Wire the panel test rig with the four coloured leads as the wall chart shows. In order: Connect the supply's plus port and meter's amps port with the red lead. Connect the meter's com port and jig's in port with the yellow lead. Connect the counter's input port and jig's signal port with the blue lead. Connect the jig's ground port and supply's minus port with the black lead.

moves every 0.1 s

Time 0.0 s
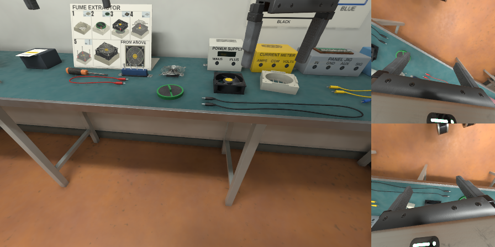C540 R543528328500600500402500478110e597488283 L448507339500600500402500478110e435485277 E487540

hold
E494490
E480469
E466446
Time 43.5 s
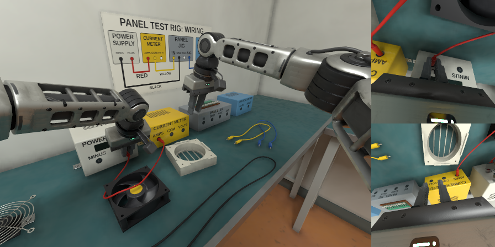C524 R507548382481595523423500437025e566512319 L451576359469587539422500437011e433513277 E477524

hold
R500500500 L500500500500500500500
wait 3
L500500499500500500513
hold
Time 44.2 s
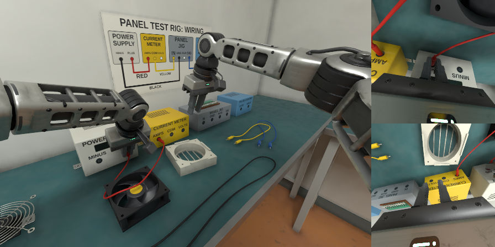C524 R507548382481595523423500437025e566512319 L451576359469587539422500437011e433513277 E477524

hold
hold
L500499500
R499500497500499500500 L501496500
R496500494500497500500 L502491498
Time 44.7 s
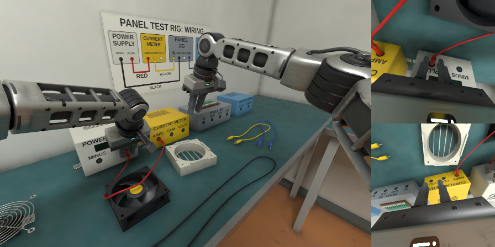C524 R507548382481595523423500436025e566512319 L451575359469587539422500437024e433513277 E477524

R492499488500493500500 L502481496500499501500
R488499482501489500500 L500472495500498501500
R483499474501485501500 L496466488499494499500
R478499468500481501500 L490462480499488498500e496476487
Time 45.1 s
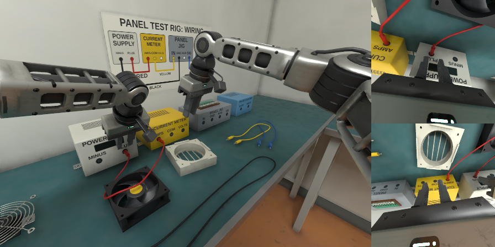C524 R501548374477595521434500425025e569512318 L451564356467587537425500433024e432507274 E477524

R473500461500477501500 L480467469499484499500
R470500455500473501500e499498500 L471477459498483499500
R468499452500472501500e496497500 L464486454498482498500
R467499450500471501500e491499502 L462493452498482498500
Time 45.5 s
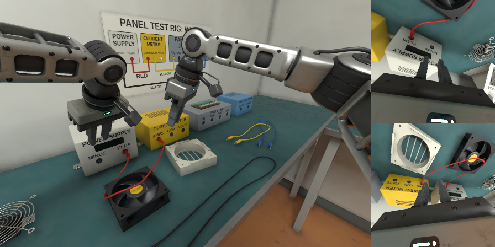C524 R488547355469595511468500405025e568512318 L440553340461588526445500417024e423496264 E477524

R467500450500471501500e487500503 L462496452498481498500
R467499450500471502500e484500504 L462496452499481498500
R468499450500471502500e480500504 L461496451499482498500
R469499451499471501500e475500504 L461496451499482497500
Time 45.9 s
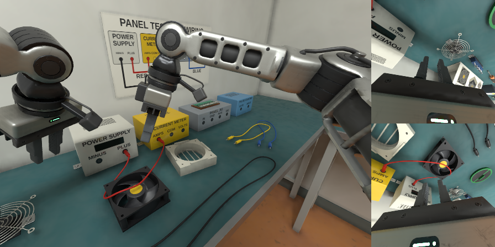C524 R474547332466594496513501401025e561512320 L423550318458590514469501405024e408490250 E477524

R471499453499473501500e473500503 L462497452499481497500
R473499457499475501500e473500502 L462496452499481498500
R477500463499478501500e474500501 L463496453499482498500
R480500469499482501500 L465496455499483498500
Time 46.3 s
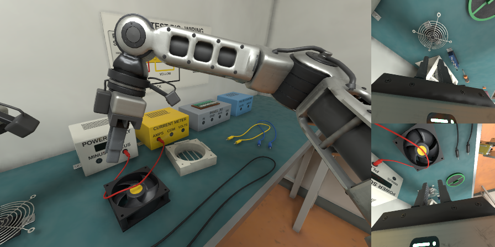C524 R462547313469593482549500413025e549512321 L406548297460592502497501400024e396489232 E477524

R484499475499486501500 L469497460499484498500e477512466
R488500480500489501500 L473497466499486498500e479516471
R492500486500492500500 L478498472500489499500
R495500492500495500500 L483498478500492499500
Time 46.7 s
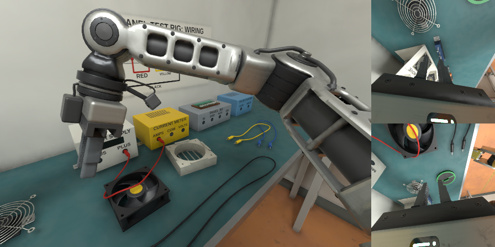C524 R456547304472593477564500423025e542512320 L394547282463593494518501402024e387495218 E477524

R498500497 L488499485499494499500
R500500500499499500500 L493500491499496500500
R500500500 L497500496
R500500500500500500500
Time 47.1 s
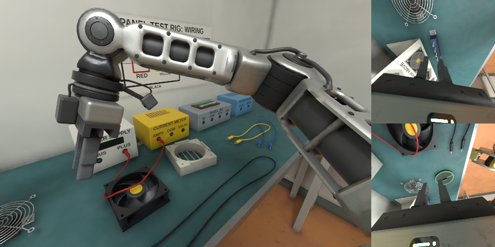C524 R455547303473593475566499425025e541512320 L391546277464593491524500403024e385497214 E477524

hold
hold
B500500499
B499500494
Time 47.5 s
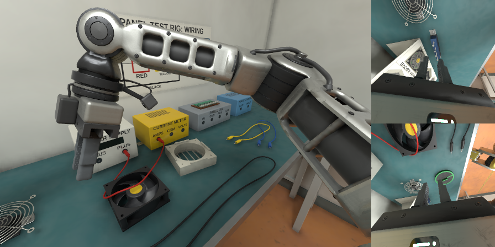C524 R455547303473593475566500425025e541512320 L390546277464593491524500403024e386497214 E477524

B498500487
B497500479
B495500471
L500500501 B494500463
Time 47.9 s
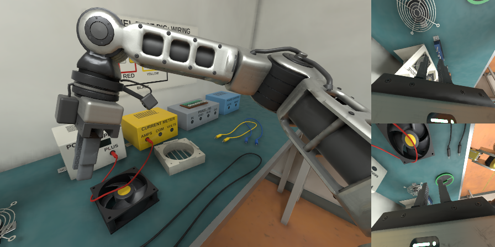C524 R455547303472593475566500425025e539512321 L390547277464593491524500403024e385497213 E477524

B493500456
B492501450
R501500500 B490501444
B489501439
